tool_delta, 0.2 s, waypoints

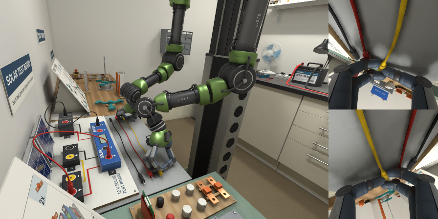R -197 415 861, -54 74 41, -82 -35 -45, 0, tips 0 -6 126, 12 14 130, -12 1 126. L 20 415 455, 5 74 -67, 83 34 44, 0, tips 0 7 126, 12 -13 130, -12 0 126. Base. Camera 421, 3 37 93, 100 -8 0

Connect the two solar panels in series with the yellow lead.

R500500500t500503499i500491496m500500501 L500500501500500500500t500488493i500516491m500505497 B501500500
